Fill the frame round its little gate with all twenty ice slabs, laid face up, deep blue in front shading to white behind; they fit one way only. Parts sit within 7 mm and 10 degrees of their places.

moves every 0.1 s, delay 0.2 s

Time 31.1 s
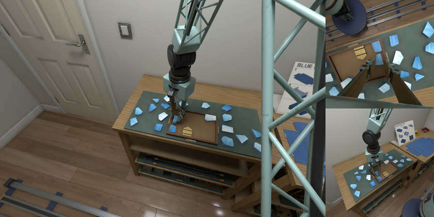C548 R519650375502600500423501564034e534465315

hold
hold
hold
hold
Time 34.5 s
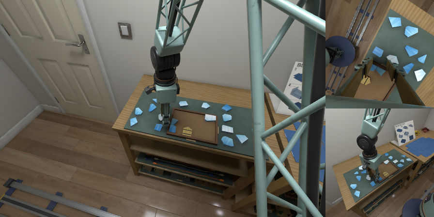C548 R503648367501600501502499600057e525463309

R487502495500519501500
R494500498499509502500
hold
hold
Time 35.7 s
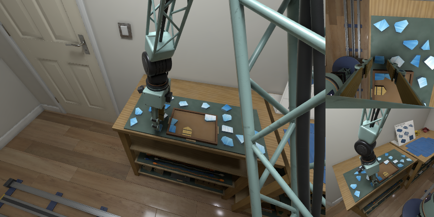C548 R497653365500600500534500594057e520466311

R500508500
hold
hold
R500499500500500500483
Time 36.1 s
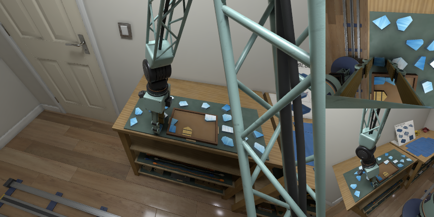C548 R497658365500600500534500594057e519469315

hold
hold
hold
hold
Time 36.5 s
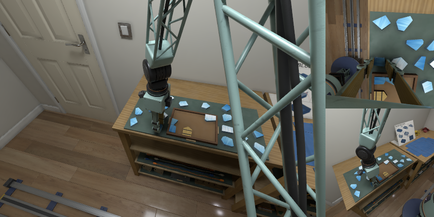C548 R497657365500600500534500594046e519468314

hold
R500489500500500500493
R501477500500500500504
R509471498500499500500
R518477497500498500500
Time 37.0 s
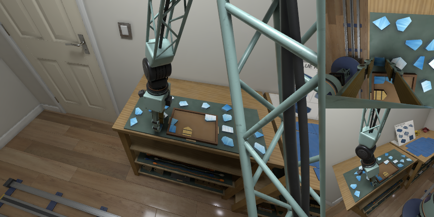C547 R498651365500600500534500594045e520466311

R535487493499497500500
R548497490500495500500
R551506490500495500500
R545508491500496499500
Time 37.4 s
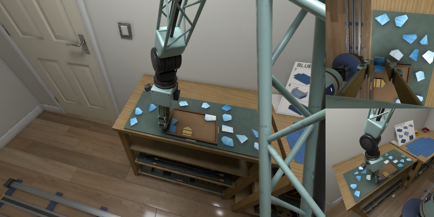C548 R510647362499600500529500596045e530460305

R532507493499497497500
R519504496499498497500
R509504498
R503504499
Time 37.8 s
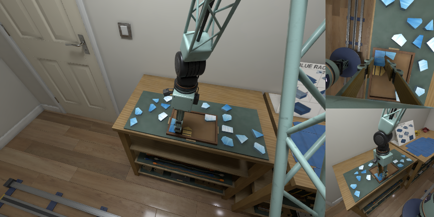C548 R525649359499600500525500597045e538460307

R500503500
hold
hold
hold
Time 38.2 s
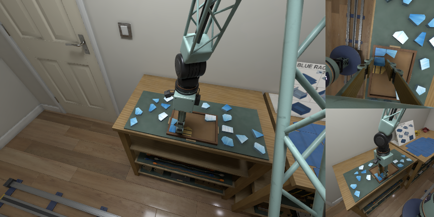C548 R525651359500600500524500597045e537460308

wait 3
R499502500
R499504500
R499509500
R500513500
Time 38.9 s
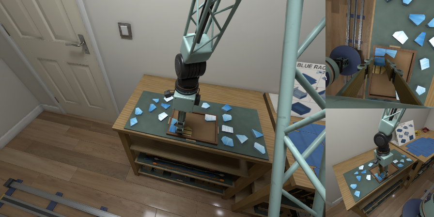C548 R525651359500600500524500597045e537461308

R500512499
R500506497
hold
hold
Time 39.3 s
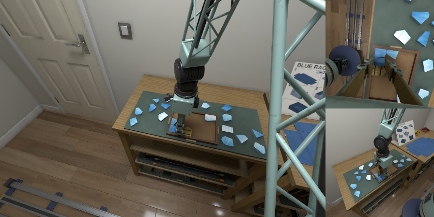C548 R525655359500600500524500597045e536463312

R500501500
hold
R500500500500500500510
R500500500500500500505
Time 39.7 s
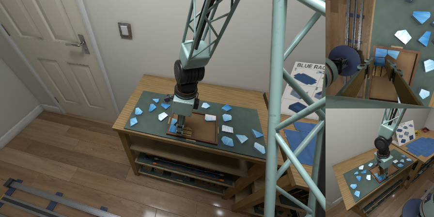C548 R525656358500600500524500597045e536463312

hold
hold
R500499500
R500492500
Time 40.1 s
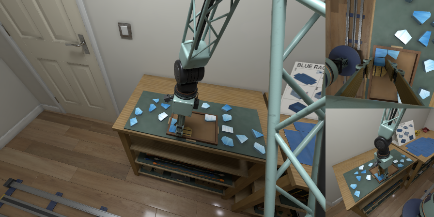C548 R525656358500600500524500597051e536463312

R499485501500499500503
R495480507500493500500
R490481517500486500500
R482487532500475500500
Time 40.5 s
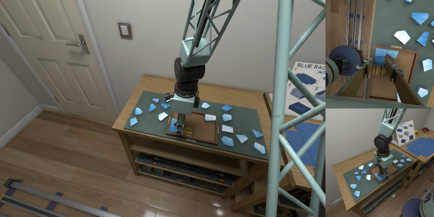C547 R525651359500600500523500597053e537460308

R475495544500465500500
R469501552499458500500
R469502553500457500500
R469502555501456501500
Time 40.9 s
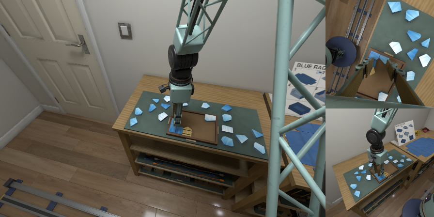C548 R517647373500600500483500598054e532464313

R469504554501456501500
R468505554502457501500
R469507553502458502500
R472506548502461502500
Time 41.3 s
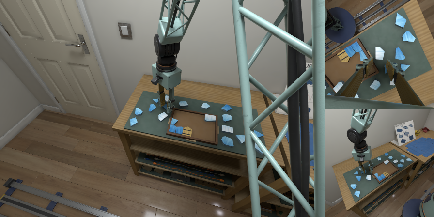C548 R504647395501600498427502568054e525475325

R476505542502466502500
R482503530503476501500
R489502519503485501500
R495501508
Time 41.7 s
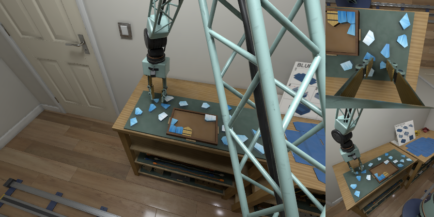C548 R493649414501600498402501522054e519485335

R499500503502498501500
R500500500
hold
hold
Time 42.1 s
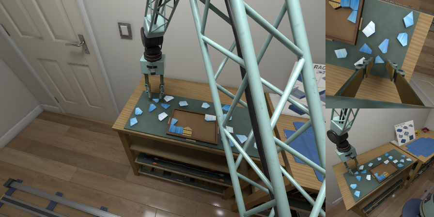C548 R491649418501600499401501512054e519485336

hold
hold
R500510501500503500500
R500518502500504500500
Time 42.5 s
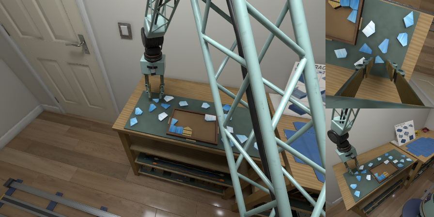C548 R491649418500600500401500513054e519485335

R500521502500503500500
R500515500
R500508500
hold
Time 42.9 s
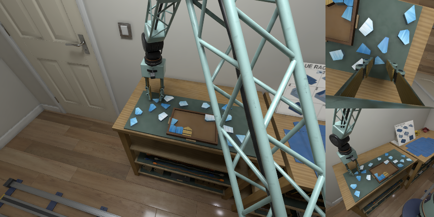C548 R491657418500600500401500517054e518489339

hold
R500500500500500500482
hold
hold
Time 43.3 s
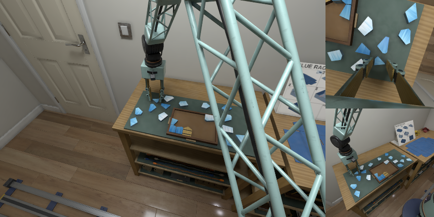C548 R491657418500600500401500517054e518489339

hold
hold
hold
R500500500500500500493
R500500500500500500504
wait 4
R500488500
R501477499500501500500
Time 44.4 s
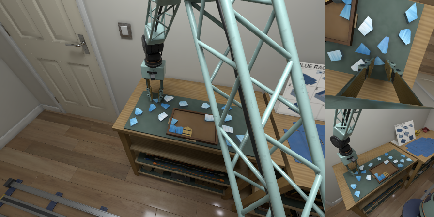C548 R491657418500600500401500517042e518489339

R505471492500507500500
R512478483500514500500
R522486468500526500500
R531494456499536500500
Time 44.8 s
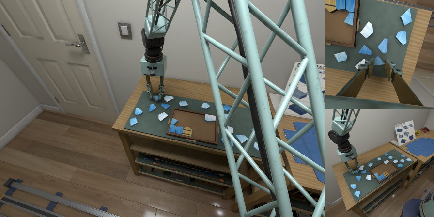C548 R493648415500600501404500527042e520482333

R536500448499542500500
R537501446498544500500
R537503445498544500500
R537506447497544499500
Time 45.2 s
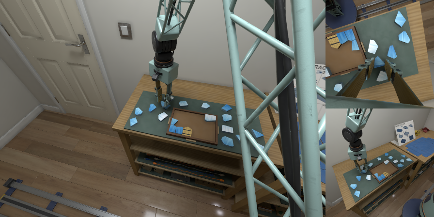C548 R507647395499600502434498575042e529471321

R534507451497540499500
R529506458497534499500
R521503470497524499500
R513502482498515499500
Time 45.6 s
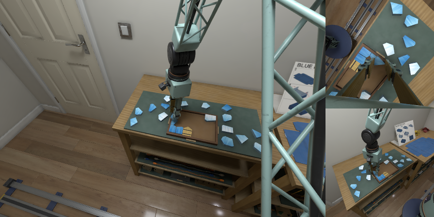C548 R521649375499600502486498599042e536464313

R505503492498507499500
R501504498
hold
hold
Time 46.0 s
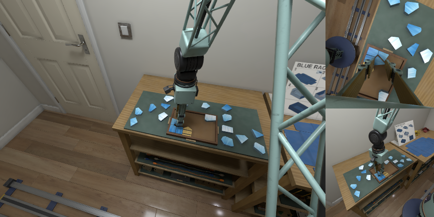C548 R524650369500600500501500600042e537463312

hold
hold
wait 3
R500502500
R499504500
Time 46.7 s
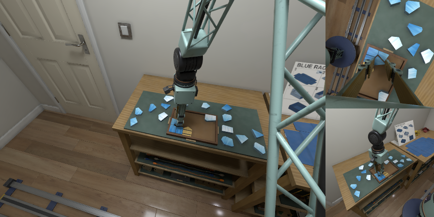C548 R524650370500600500500500600042e537463312

R499508500
R500510500
R499508499
R498504498
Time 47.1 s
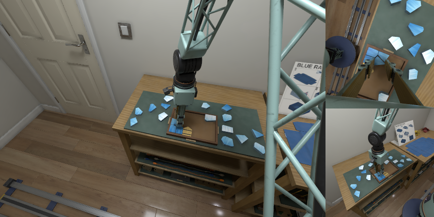C548 R524653370500600500500500600042e537465315

R498501498
hold
hold
hold
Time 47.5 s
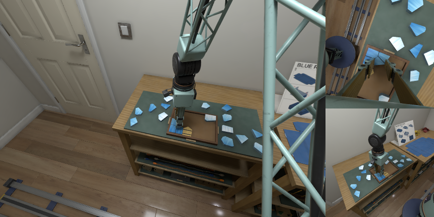C548 R524654369500600500500500600042e536465315

R501500500500500500510
R501500500500500500505
R500500500
hold
R500496500
R500489500
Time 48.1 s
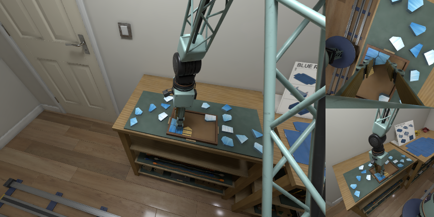C548 R524654369500600500500500600048e536465315

R495483502500500500520
R486483506500499500500
R472488513499498500500
R456494520499496500500
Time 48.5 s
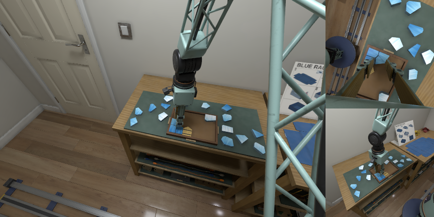C548 R522649370500600501500499600047e536463311

R443500526500495500500
R437501528500495500500
R436503529500496501500
R437505529501495501500
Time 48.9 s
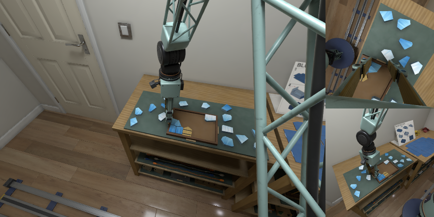C548 R503647378501600500495500600067e524467315

R440506527501495502500
R446506524501496502500
R458505519501497502500
R471503513
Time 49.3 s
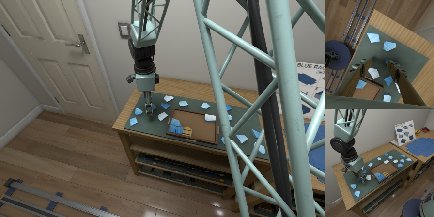C548 R478648390502600499488502599067e509477321

R485501507502499503500
R495500503
hold
hold
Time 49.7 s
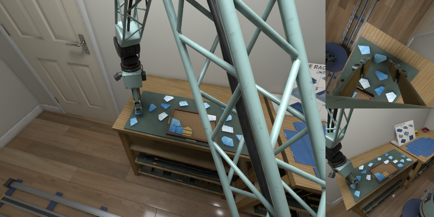C548 R467649395501600499486501599067e505480323

R500500500
hold
hold
hold
